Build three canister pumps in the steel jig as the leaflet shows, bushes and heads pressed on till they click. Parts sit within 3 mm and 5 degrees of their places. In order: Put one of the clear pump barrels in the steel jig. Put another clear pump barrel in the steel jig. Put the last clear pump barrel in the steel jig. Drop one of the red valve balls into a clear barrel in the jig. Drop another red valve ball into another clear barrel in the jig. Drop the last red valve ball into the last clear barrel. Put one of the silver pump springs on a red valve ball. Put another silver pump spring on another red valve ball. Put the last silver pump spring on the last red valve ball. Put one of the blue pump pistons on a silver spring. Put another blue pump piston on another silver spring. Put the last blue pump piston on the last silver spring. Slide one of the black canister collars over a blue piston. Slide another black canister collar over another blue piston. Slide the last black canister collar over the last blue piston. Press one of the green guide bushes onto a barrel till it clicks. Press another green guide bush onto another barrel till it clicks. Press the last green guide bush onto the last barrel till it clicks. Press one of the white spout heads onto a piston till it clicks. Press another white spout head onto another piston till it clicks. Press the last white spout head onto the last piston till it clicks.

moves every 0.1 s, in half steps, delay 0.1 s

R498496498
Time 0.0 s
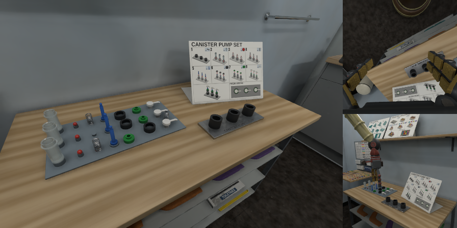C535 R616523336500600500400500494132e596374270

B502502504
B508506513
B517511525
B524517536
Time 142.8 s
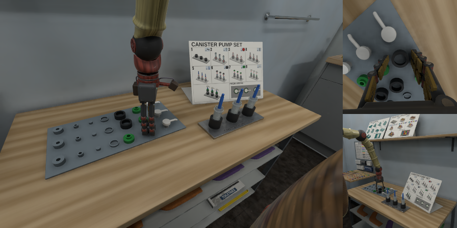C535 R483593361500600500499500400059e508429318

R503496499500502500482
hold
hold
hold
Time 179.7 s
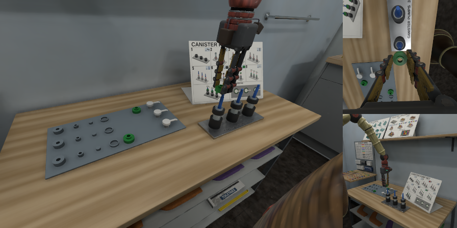C535 R543552367500600500549500413036e549394309

hold
hold
R510500502
R520506509
R524518510
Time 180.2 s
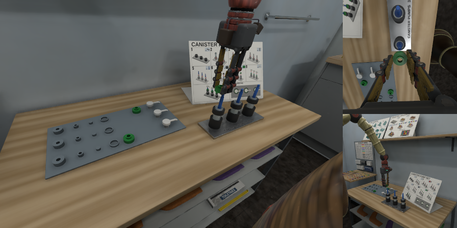C535 R544553368500600500549500413036e550395310

R520530509
R512536503
R504534502502500501500
R501536498497500507500
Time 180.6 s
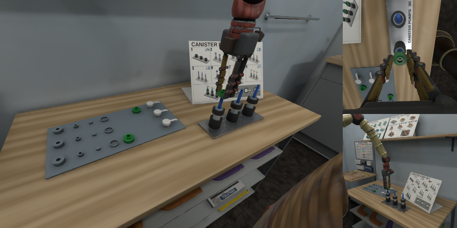C535 R547559370500600500549500413036e551401315

R503538499494500513500
R504534500495500511500
R503526499497500507500
R501514498
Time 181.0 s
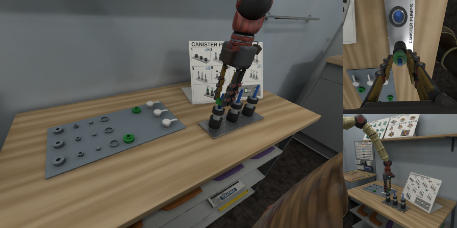C535 R548567370493600496549500413036e554407320

R500508496
R497504497503500497500
R495504496505500493500
R497506497505500489500
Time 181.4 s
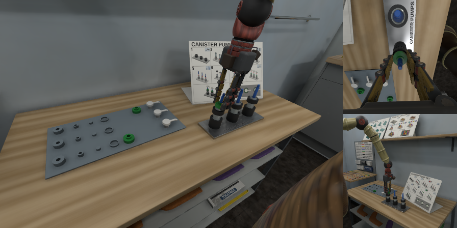C535 R547570370493600497549500413036e553409320

R497506497506500487500
R499510497
R500514496
R500522496
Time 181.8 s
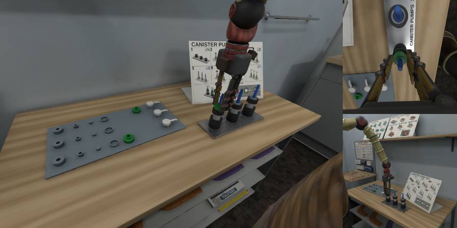C535 R547571370500600500549500413036e551409320

R502526496
R502528496
R501526494
R501516494
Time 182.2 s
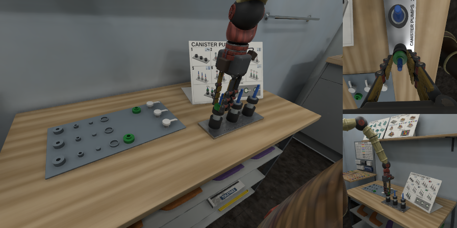C535 R547571370500600500549500413036e550410321

R502504496
R502496496
R502486496
hold
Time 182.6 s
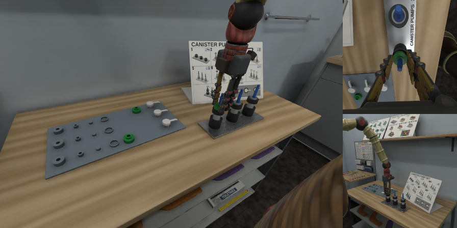C535 R547571370500600499549500413035e550409320

Re498492505
hold
hold
R501496498
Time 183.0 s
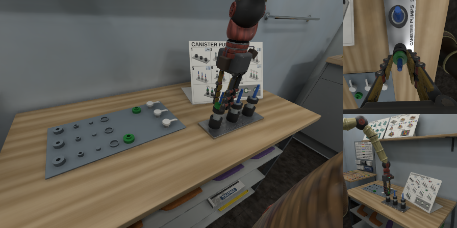C535 R547570370500600500549500413035e551408320

hold
R501502498
R499506497501500498516
R499506497
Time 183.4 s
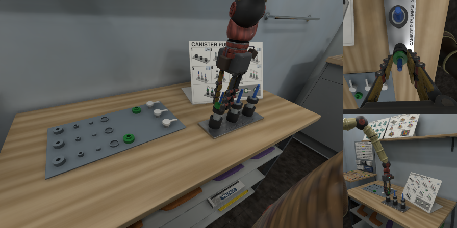C535 R547571370500600500549500413035e550408320

R501500498
hold
hold
hold
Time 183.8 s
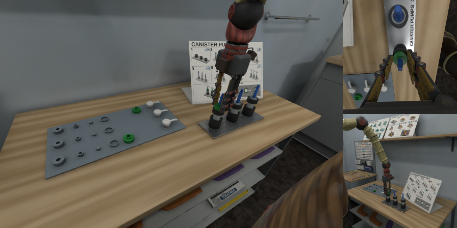C535 R547571370500600500549500413044e550409320

hold
hold
R499496497
R499484497
R499464497
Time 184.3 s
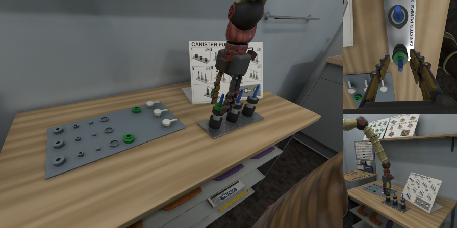C535 R547570370500600500549500413052e550408320

R499434497
R492414499
R474414504
R451434511
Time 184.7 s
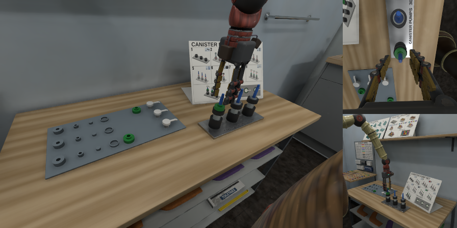C535 R546557370500600501549500413052e549397313

R427472518
R407508523
R400532524
R400540524
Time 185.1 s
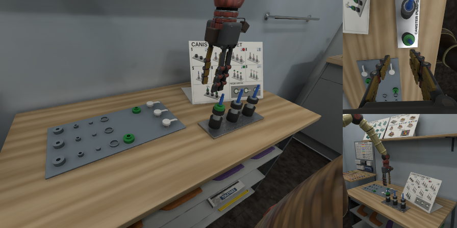C535 R530554374501600500549499413052e539400315

R402542520501500503500
R403542521
R403542523
R403542523
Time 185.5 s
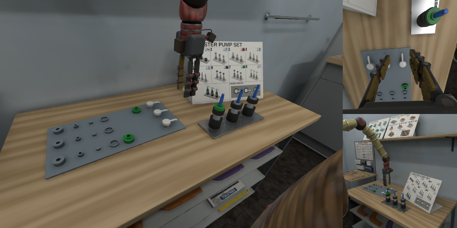C535 R509564379501600500549499413052e526411320

R403542523
R405542524
R404542526
R405542524
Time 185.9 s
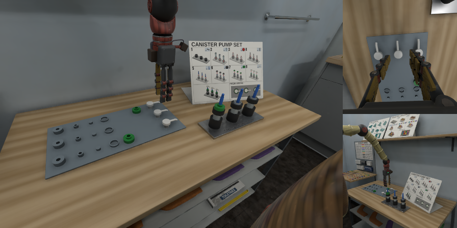C535 R488573384501600499549499413052e514424323

R409540524
R417536520
R439526515
R463514510
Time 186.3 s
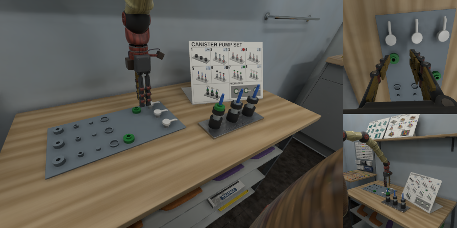C535 R468582388501600499549499413052e504437325

R487504505
R497498501
hold
hold
